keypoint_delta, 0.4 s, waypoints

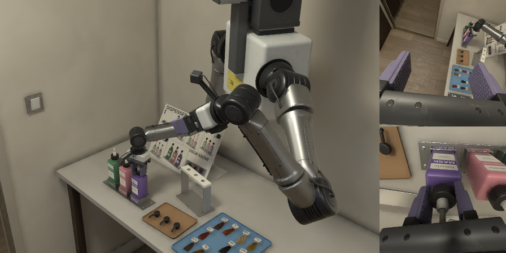R -217 1147 1751, -1 100 0, -85 -1 53, 37. L 11 534 1059, -65 51 57, 64 -3 76, 94. Base. Camera 1313, 0 46 89, 100 -1 0

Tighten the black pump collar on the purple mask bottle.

R499500499482500487521500514 B500500500
